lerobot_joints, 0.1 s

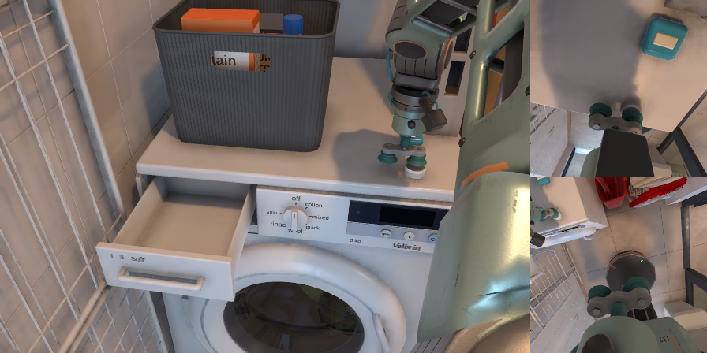R joints 151 -4 59 86 59 -63 0, 458 23 1152, 0 0 -100, 0 -100 0, 40. L joints 122 -11 -18 78 -29 -43 19, 641 231 876, 0 0 -100, -1 -100 0, 40. Torso joints 607. Camera -43 337 1310, 80 15 -58, 18 -98 -2
{"right_j1.pos": 151.1, "right_j2.pos": -3.8, "right_j3.pos": 58.7, "right_j4.pos": 85.6, "right_j5.pos": 58.7, "right_j6.pos": -63.4, "right_j7.pos": 0.1, "right_grip.pos": 100, "left_j1.pos": 122.1, "left_j2.pos": -10.7, "left_j3.pos": -18.0, "left_j4.pos": 77.5, "left_j5.pos": -28.6, "left_j6.pos": -42.7, "left_j7.pos": 18.9, "left_grip.pos": 100, "t1.pos": 606.5}

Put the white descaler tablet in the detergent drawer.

{"right_j1.pos": 151.1, "right_j2.pos": -3.8, "right_j3.pos": 58.7, "right_j4.pos": 85.6, "right_j5.pos": 58.7, "right_j6.pos": -63.4, "right_j7.pos": 0.1, "right_grip.pos": 100, "left_j1.pos": 121.1, "left_j2.pos": -11.0, "left_j3.pos": -18.1, "left_j4.pos": 77.9, "left_j5.pos": -28.1, "left_j6.pos": -41.1, "left_j7.pos": 18.6, "left_grip.pos": 0, "t1.pos": 606.6}
